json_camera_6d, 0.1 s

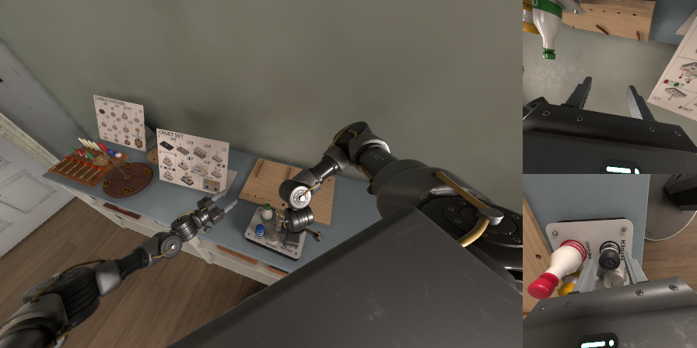R 114 264 713, -1 63 78, -22 76 -62, 48. L -140 101 763, 67 -47 58, -74 -52 44, 63. Base. Camera 815, 0 -65 -76
{"right": {"position": [0.114, 0.264, 0.713], "rotation": [0.976, 0.173, -0.132, -0.217, 0.757, -0.616], "gripper": 0.048}, "left": {"position": [-0.140, 0.101, 0.763], "rotation": [-0.096, 0.719, 0.688, -0.736, -0.516, 0.437], "gripper": 0.063}, "base": [0.000, 0.000, 0.000]}

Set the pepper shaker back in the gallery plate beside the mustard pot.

{"right": {"position": [0.116, 0.241, 0.689], "rotation": [0.978, 0.171, -0.120, -0.208, 0.757, -0.619], "gripper": 0.048}, "left": {"position": [-0.178, 0.101, 0.732], "rotation": [-0.095, 0.714, 0.693, -0.735, -0.520, 0.435], "gripper": 0.063}, "base": [0.000, 0.000, 0.000]}
